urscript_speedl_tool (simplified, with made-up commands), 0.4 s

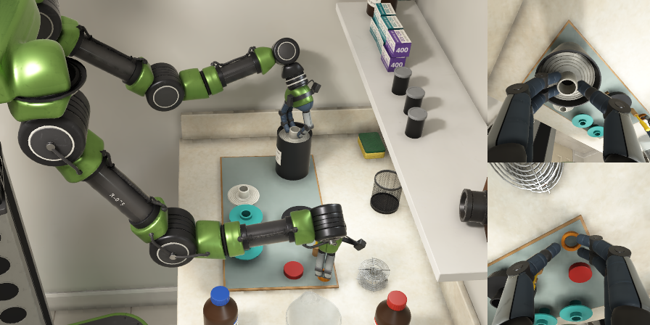R 216 1261 1079, 0 100 0, -34 0 -94, 24, tips 0 -21 146, 12 20 147, -12 20 147. L 156 1143 1488, -3 100 0, 65 2 -76, 22, tips 0 20 145, 12 -20 146, -12 -20 146. Base. Camera 1304, 0 65 76, 100 -1 0

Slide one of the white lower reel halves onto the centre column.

right: speedl(in_tool([0.000, 0.000, 0.000, 0.00, 0.00, 0.00]), a=5)
right: rq_move(206)
right: set_thumb([0.000, 0.000, 0.000])
right: set_index([0.000, 0.000, 0.000])
right: set_middle([0.000, 0.000, 0.000])
left: speedl(in_tool([-0.001, 0.000, 0.024, 0.00, 0.00, 0.00]), a=5)
left: rq_move(240)
left: set_thumb([0.000, 0.000, 0.000])
left: set_index([0.000, 0.000, 0.000])
left: set_middle([0.000, 0.000, 0.000])
set_base([0.000, 0.000, 0.000])
